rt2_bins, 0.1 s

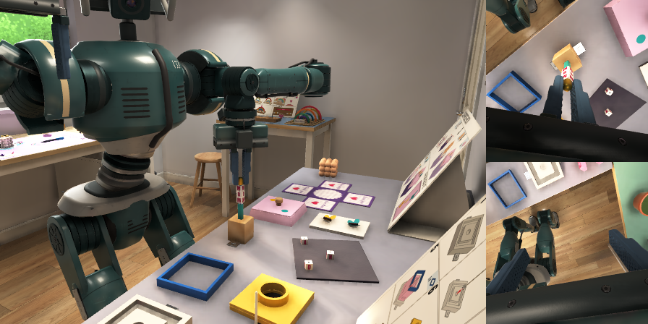R 254 -330 1195, 0 0 -100, 0 -100 0, 110. L 318 60 965, 1 0 -100, 62 78 0, 12. Base. Camera 780 -523 1199, -59 76 -26, 79 62 0

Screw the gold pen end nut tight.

0 128 128 128 128 128 128 0 129 128 128 129 128 118 255 128 128 128
